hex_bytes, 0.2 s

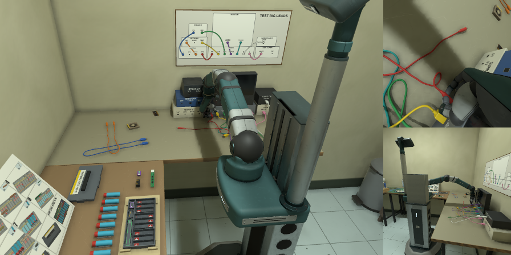R 142 785 1469, 58 79 21, -80 59 -2, 0, tips 17 35 106, 19 54 108, 6 45 63. Base. Camera 1633, 1 51 86, 100 -2 0

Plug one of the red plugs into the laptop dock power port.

7D587C8547F0808824FFF800800800800800800800800800800800800
